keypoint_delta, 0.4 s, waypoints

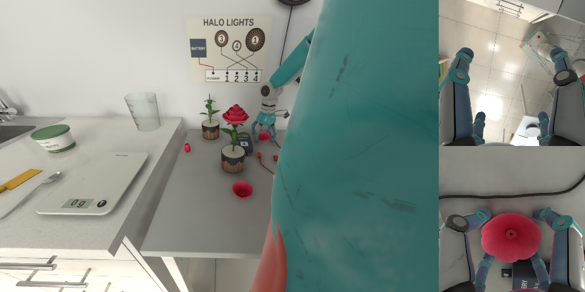R 207 356 603, 1 100 0, -71 1 -70, 79, tips 0 -47 123, 46 0 123, 0 46 123, -46 0 123. L -398 -142 -102, 0 100 0, 51 0 86, 126, tips 0 73 123, 73 0 123, 0 -73 123, -73 0 123. Base. Head -59 34. Camera 1224, 0 57 83, 100 0 0

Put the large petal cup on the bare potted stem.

R500500500492500493507500508t500505500i494500500m500494500r506500500 L500500500 B500500500
